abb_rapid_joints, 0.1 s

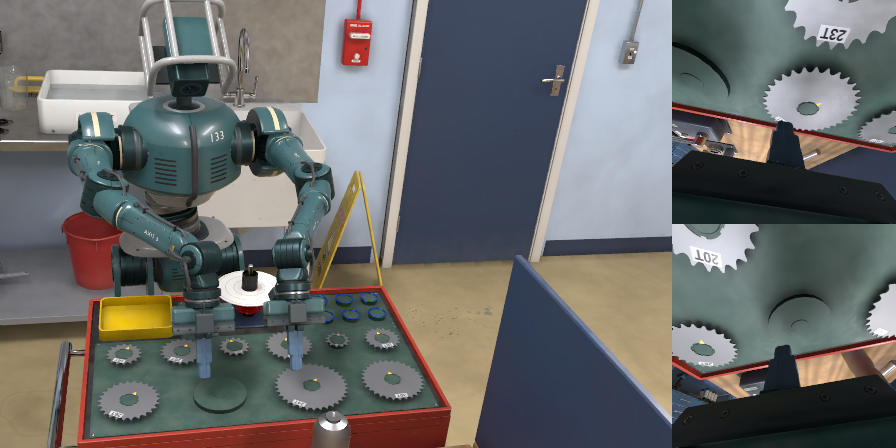R joints 95 4 -105 36 89 -67 43, 710 -102 1022, 40 -5 -91, 13 99 0, 0. L joints 93 3 -103 36 87 -56 29, 735 69 1024, 53 -8 -84, 15 99 0, 0. Torso joints 437. Base. Camera 1837 -374 1898, -82 37 -43, 37 93 9
T_ROB_R: MoveAbsJ [94.6,3.7,-104.6,35.9,88.6,-67.0,42.6], vmax, fine, tool0;
T_ROB_R: g_MoveTo 0.0;
T_ROB_L: MoveAbsJ [92.8,3.4,-102.9,36.4,86.8,-55.5,29.0], vmax, fine, tool0;
T_ROB_L: g_MoveTo 0.0;
Set_torso [436.5];
Set_base [0.0,0.0,0.0];

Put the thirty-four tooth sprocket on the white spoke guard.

T_ROB_R: MoveAbsJ [94.6,3.5,-104.7,35.8,88.6,-67.0,42.6], vmax, fine, tool0;
T_ROB_R: g_MoveTo 0.4;
T_ROB_L: MoveAbsJ [92.9,3.6,-102.9,36.6,86.8,-55.4,29.1], vmax, fine, tool0;
Set_base [0.0,1.8,0.0];
